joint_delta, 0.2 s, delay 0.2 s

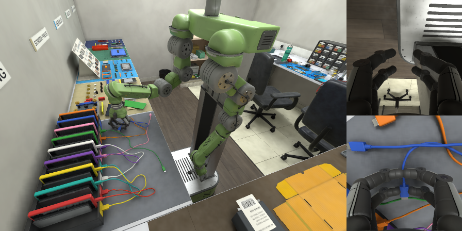R joints -16 -13 67 56 56 -140 -85, 489 -73 831, 2 4 -100, -91 41 0, 0, tips 18 -6 129, 18 3 129, -18 14 130, -18 -14 130. L joints 0 -55 42 49 164 59 -106, 18 198 462, -27 0 -96, 0 -100 0, 30, tips 18 23 147, 18 -23 147, -18 -23 147, -18 23 147. Torso joints 656. Base. Camera 457 675 1495, -29 -72 -63, -94 35 4

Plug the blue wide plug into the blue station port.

R514498576439511468728500t500516488i500476481m500474482r500526481 L499499501501500501500501t500500499i500500500m500500500r500500501 B500500500
